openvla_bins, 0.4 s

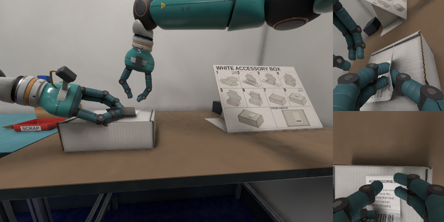R -112 -56 396, -26 86 44, 96 20 19, 16, tips 0 -17 145, 12 16 147, -12 16 147. L -144 -2 321, 78 23 59, 20 80 -57, 0, tips 0 7 145, 12 -5 146, -12 -6 146. Base. Head 0 12. Camera 968, 0 -98 -21

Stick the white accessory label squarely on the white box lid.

128 128 128 128 128 128 32 128 128 128 128 128 128 128 128 128 126 127 129 128 136 130 0 128 128 128 128 128 128 128 128 128 128 128 128 128 128
